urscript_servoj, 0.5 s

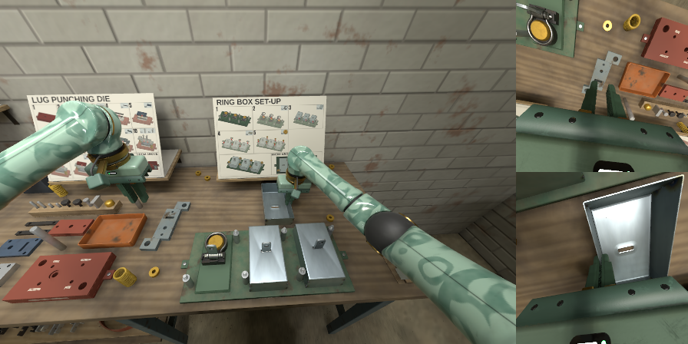R joints 59 12 -46 59 83 -115 68, 573 -145 36, 0 7 -100, -1 100 7, 2. L joints 73 53 -57 103 132 -137 98, 466 300 209, -1 0 -100, -2 100 0, 18. Torso joints 375. Base. Camera 138 -4 570, 76 -4 -65, -5 -100 0
servoj([1.0218, 0.2101, -0.8005, 1.0357, 1.4566, -2.0144, 1.1835]) # right
rq_move(251) # right
servoj([1.2667, 0.9210, -0.9956, 1.7985, 2.3023, -2.3901, 1.7044]) # left
rq_move(214) # left
set_torso([0.375])
set_base([0.000, 0.000, 0.0000])

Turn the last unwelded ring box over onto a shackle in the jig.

servoj([1.0504, 0.1982, -0.7911, 1.0038, 1.5425, -2.1051, 1.2255]) # right
rq_move(255) # right
servoj([1.2651, 0.9238, -0.9955, 1.8034, 2.3023, -2.3884, 1.7056]) # left
rq_move(121) # left
set_base([0.000, 0.000, 0.0004])
